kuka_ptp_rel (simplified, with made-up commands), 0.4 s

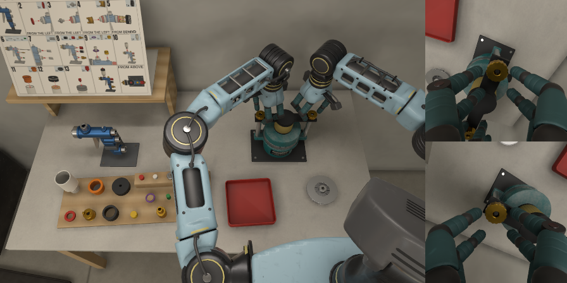R joints 99 10 -96 59 100 -91 -72, 568 -47 204, 0 0 -100, -50 87 0, 37, tips 19 -27 131, 19 27 131, -19 24 130, -19 -24 130. L joints 104 18 -103 68 -75 87 70, 558 82 204, 0 0 -100, 93 36 0, 37, tips 18 27 131, 19 -26 131, -19 -24 130, -19 24 130. Torso joints 646. Base. Camera -10 200 1032, 49 5 -87, 2 -100 -4

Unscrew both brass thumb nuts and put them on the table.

R: PTP_REL {A1 1.47, A2 3.13, A3 -2.16, A4 3.76, A5 1.67, A6 0.92, A7 50.77}
R: GRIP(36.5)
R: SET_middle({middle_x 0.0, middle_y 1.0, middle_z 0.5})
R: SET_ring({ring_x 0.0, ring_y -0.6, ring_z 0.9})
L: PTP_REL {A1 -1.23, A2 3.81, A3 3.15, A4 6.51, A5 -2.73, A6 1.16, A7 -47.17}
L: SET_ring({ring_x 0.0, ring_y 1.0, ring_z 1.0})
